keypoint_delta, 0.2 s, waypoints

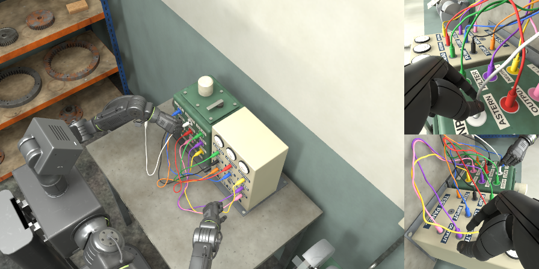R 54 1257 570, 63 69 36, -49 -1 87, 9, tips 13 24 105, 12 55 106, 5 36 62, -8 34 55, -18 33 50. L -100 1258 948, 63 63 45, -58 0 81, 0, tips 13 -31 105, 14 -47 105, 6 -37 54, -8 -35 48, -19 -35 43. Base. Camera 1464, -1 81 59, 100 1 0

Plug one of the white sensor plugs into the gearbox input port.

R501500500497501505501501497t500500500i500500500m500500500r500500500l500500500 L505502501503494504503494504t500492497i501507498m500500500r500500501l500500500 B500500500
